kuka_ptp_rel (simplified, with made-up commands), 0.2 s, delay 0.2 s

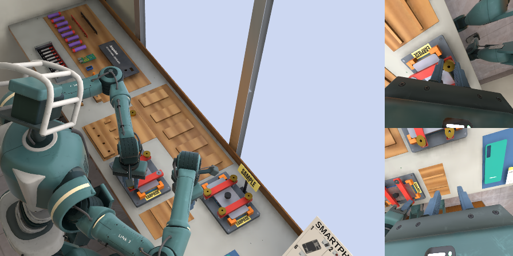R joints 122 73 -103 122 -73 100 -130, 353 -311 172, 0 0 -100, -1 -100 0, 40. L joints 90 -2 -92 108 89 -88 -21, 271 -92 50, 0 0 -100, -75 66 0, 25. Torso joints 368. Base. Camera -154 -991 1545, 39 51 -77, 84 -55 5

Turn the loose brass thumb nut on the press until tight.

R: PTP_REL {A1 -0.05, A2 0.04, A3 -0.04, A4 0.05, A5 -0.06, A6 -0.06, A7 0.00}
L: PTP_REL {A1 0.76, A2 0.00, A3 -0.65, A4 0.05, A5 0.55, A6 0.89, A7 -25.39}
L: GRIP(22.6)
